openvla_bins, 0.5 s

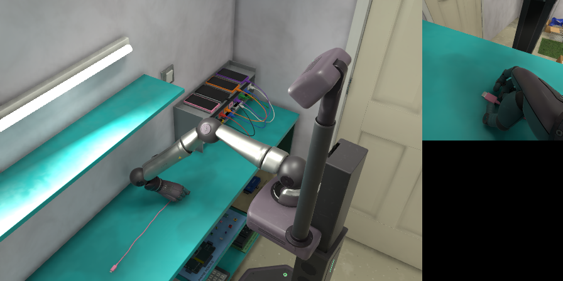R -139 225 1850, 18 32 93, 93 24 -27, 14, tips 17 26 106, 17 67 107, 6 43 74, -10 40 66, -21 39 59. Base. Camera 2165, 1 -77 -64

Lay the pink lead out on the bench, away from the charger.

128 132 131 128 128 128 23 128 131 128 128 125 129 128 128 128 128 128 128 128 128 128 128 128 128
